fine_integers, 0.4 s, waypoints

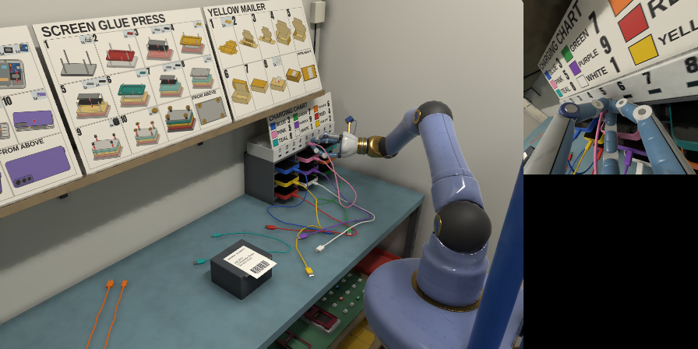R 655 -304 178, 87 49 -2, 21 -41 -89, 0, tips 0 -11 145, 2 1 144, -9 5 145. Base. Camera -132 875 759, 59 -67 -45, -75 -66 0
65516,-30420,17829,-16511,4902,-11803,0,0,-1054,14534,241,72,14416,-851,524,14528,0,0,0

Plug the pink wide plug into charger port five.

66057,-30156,17803,-16504,4913,-11816,0,100,347,13713,-343,-220,14061,634,-968,13277,20,-16,3
